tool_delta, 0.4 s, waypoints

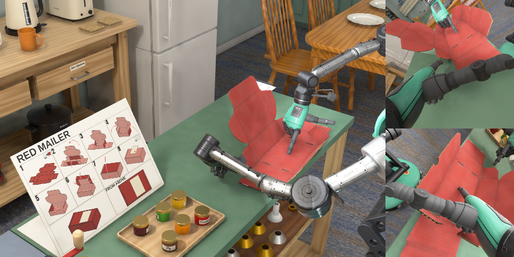R 407 967 1600, 24 93 29, -59 38 -71, 74, tips 122 2 32, 28 148 90, 6 34 82, -9 30 78, -19 32 72. L 114 974 1330, 3 100 4, -44 5 -90, 72, tips 122 -1 31, 27 -143 97, 6 -33 82, -8 -30 78, -19 -32 72. Base. Camera 1805, 1 50 86, 100 -1 0

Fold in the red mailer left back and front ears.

R502500510508500500485t500499499i498492510m500500500r499500500l501500500 L493461524505499502501t500501500i500500500m500500501r500500500l501500500 B500500500
